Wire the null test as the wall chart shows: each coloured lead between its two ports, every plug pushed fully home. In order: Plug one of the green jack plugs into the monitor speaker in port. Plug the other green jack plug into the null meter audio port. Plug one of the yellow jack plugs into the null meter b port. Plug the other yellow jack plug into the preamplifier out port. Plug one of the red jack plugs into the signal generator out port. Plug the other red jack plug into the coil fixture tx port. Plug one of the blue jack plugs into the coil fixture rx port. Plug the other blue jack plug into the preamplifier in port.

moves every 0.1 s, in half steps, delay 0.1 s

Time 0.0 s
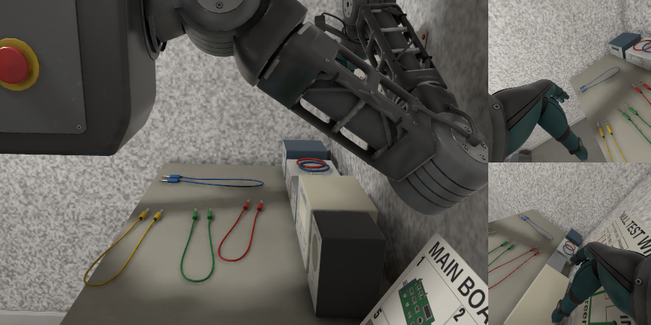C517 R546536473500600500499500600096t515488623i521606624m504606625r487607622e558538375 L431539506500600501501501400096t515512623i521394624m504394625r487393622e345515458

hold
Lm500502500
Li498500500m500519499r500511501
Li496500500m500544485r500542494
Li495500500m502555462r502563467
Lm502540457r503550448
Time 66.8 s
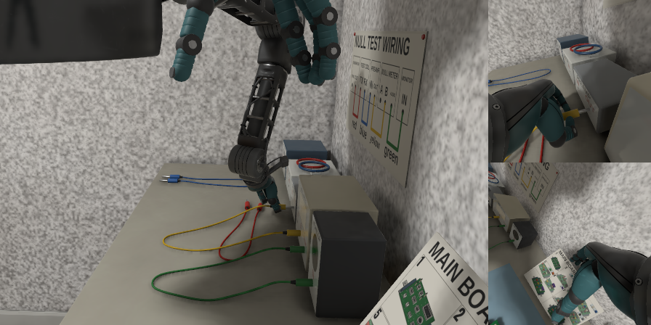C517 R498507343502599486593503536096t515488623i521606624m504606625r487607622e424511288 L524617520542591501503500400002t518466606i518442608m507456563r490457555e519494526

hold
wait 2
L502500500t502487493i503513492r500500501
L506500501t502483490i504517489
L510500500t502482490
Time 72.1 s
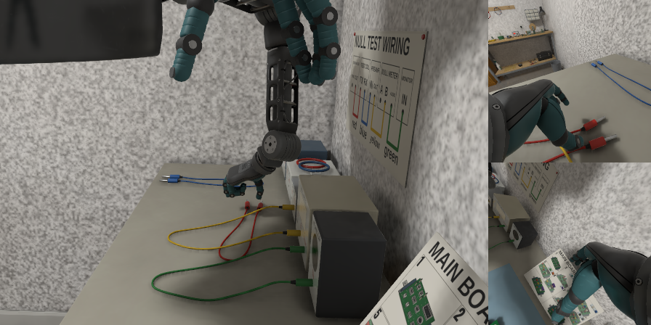C517 R498507343502599486593503536096t515488623i521606624m504606625r487607622e424511288 L499610527504591542600499493047t515496624i515411624m507456574r490460566e517484529

hold
hold
hold
hold
L494508520
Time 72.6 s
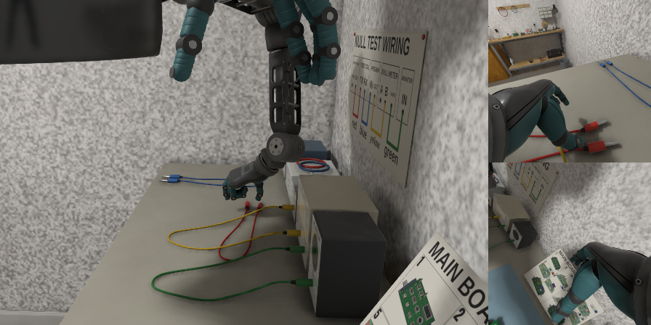C517 R498507343502599486593503536096t515488623i521606624m504606625r487607622e424511288 L499611527502591542600499499047t515496624i515411624m507456574r490460566e517485529

L486518535500500502500
L485532538500502502500
L490542524498502502500
L494538513
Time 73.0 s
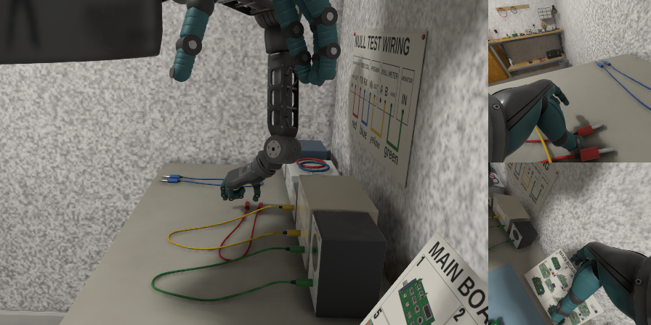C517 R498507343502599486593503536096t515488623i521606624m504606625r487607622e424511288 L497617533501591542600500498047t515496624i515411624m507456574r490460566e517489528

L497526505
L490512502
L484504499
L480500500t498499500
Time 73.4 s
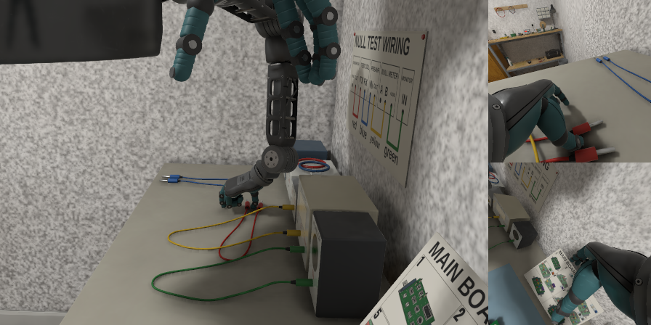C517 R498507343502599486593503536096t515488623i521606624m504606625r487607622e424511288 L495621534501591542600500498048t516497624i515411624m507456574r490460566e518492527

L478500500
L478500500t497498499
L480498502
L488490500
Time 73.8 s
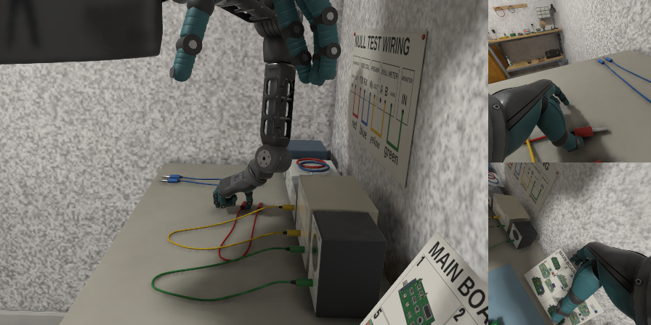C517 R498507343502599486593503536096t515488623i521606624m504606625r487607622e424511288 L491621534501591542600500498047t514496623i515411624m507456574r490460566e517491528

L498480498t501500500
L511468494
L522462486500500498500t502501500
L530464478502498498500
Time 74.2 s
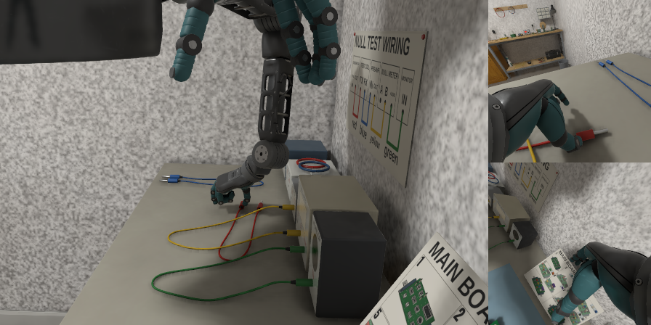C517 R498507343502599486593503536096t515488623i521606624m504606625r487607622e424511288 L491616533501591542600500498047t514495623i515411624m507456574r490460566e516486529

L537474471
L533488471
L525496479
L512500488
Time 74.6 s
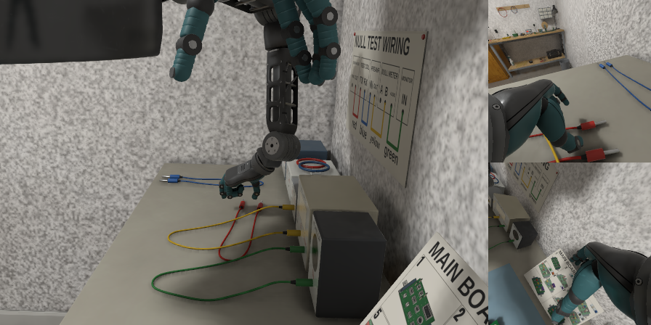C517 R498507343502599486593503536096t515488623i521606624m504606625r487607622e424511288 L498611528501591542600499499047t515496623i515411624m507456574r490460566e517484529

hold
L500500500
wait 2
L493502516500504500500
L483506530498508500500
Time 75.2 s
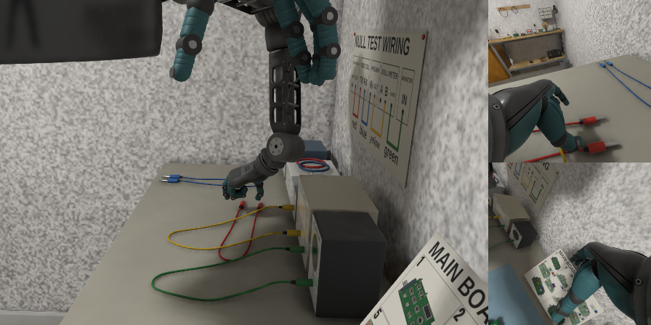C517 R498507343502599486593503536096t515488623i521606624m504606625r487607622e424511288 L499611527501591542600499498047t515496623i515411624m507456574r490460566e517485529

L474516544498512500500
L472526546500514500500
L477534537500512500500
L484534521500510502500
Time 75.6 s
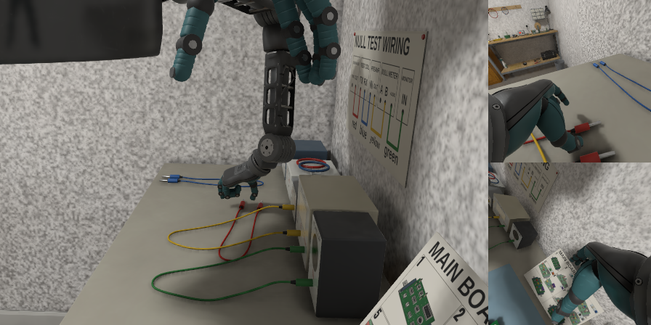C517 R498507343502599486593503536096t515488623i521606624m504606625r487607622e424511288 L494615535505591542600499490047t515496623i515411624m507456574r490460566e516487529

L494528509
L496520503500502500500
L490508502
L480502502
